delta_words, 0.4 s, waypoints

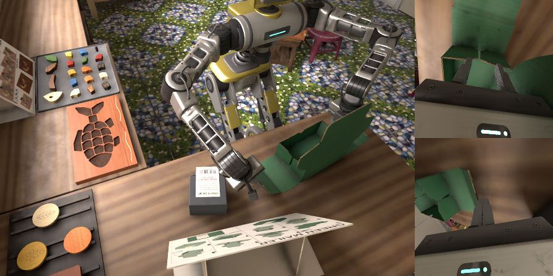R 162 813 495, 43 86 27, -74 51 -44, 0. L 490 783 684, 3 100 -6, 52 -7 -85, 49. Base. Camera 867, 0 77 64, 100 0 0

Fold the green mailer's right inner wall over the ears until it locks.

R right 34 up 18 away 20 tipaway 4 tipright 6 open 5 L left 1 down 15 away 2 tipaway 1 open 1 B500500500
